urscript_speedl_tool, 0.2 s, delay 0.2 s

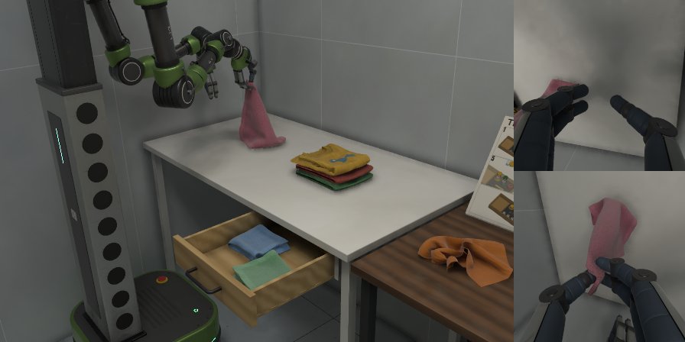R -53 456 1951, 19 94 29, -67 34 -66, 0, tips 0 -5 145, 12 4 146, -12 5 147. L -213 521 2092, 18 95 -25, -31 30 90, 27, tips 0 23 146, 12 -22 147, -12 -21 147. Base. Camera 1479, -2 38 92, 100 5 0

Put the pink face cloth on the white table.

speedl(in_tool([0.040, 0.154, 0.071, 0.00, 0.00, 0.00]), a=5) # right
rq_move(255) # right
set_thumb([0.000, 0.000, 0.000]) # right
set_index([0.000, 0.000, 0.000]) # right
set_middle([0.000, 0.000, 0.000]) # right
speedl(in_tool([0.000, -0.002, 0.000, 0.00, 0.00, 0.00]), a=5) # left
rq_move(200) # left
set_thumb([0.000, 0.000, 0.000]) # left
set_index([0.000, 0.000, 0.000]) # left
set_middle([0.000, 0.000, 0.000]) # left
set_base([0.000, 0.000, 0.00])
